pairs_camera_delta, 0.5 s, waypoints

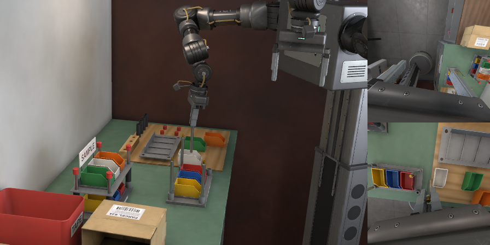R 36 -1 1957, -15 94 30, -19 -33 93, 11. L 294 -113 1271, -4 94 33, -95 -14 29, 110. Base. Camera 840, 4 -94 -33

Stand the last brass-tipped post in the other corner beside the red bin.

R: position x=+69 y=+46 z=-53 rotation rx=+0.8 ry=-6.4 rz=-2.3 grip=-11 | L: position x=+0 y=+0 z=+0 | base forward=+0 left=+0 turn_left=+0.0
